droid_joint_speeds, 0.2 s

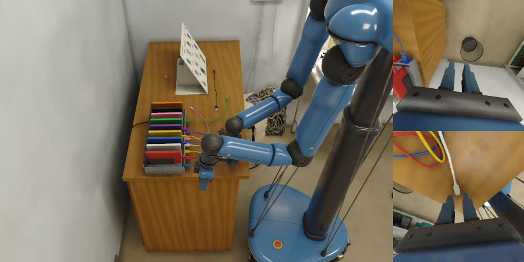R joints -42 7 77 3 -86 -102, 361 58 783, -6 3 -100, -58 -81 1, 22. L joints 12 2 105 0 -100 -4, 465 294 904, 13 2 -99, -12 99 0, 20. Torso joints 762. Base. Camera 342 1067 1915, 13 -72 -68, -99 -17 -1

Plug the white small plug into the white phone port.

[-0.01, 0.04, -0.24, -0.01, 0.21, 0.06, 0.77, 0.00, 0.00, 0.00, 0.00, 0.00, 0.00, 0.79, 0.000, 0.000, 0.000, 0.00]
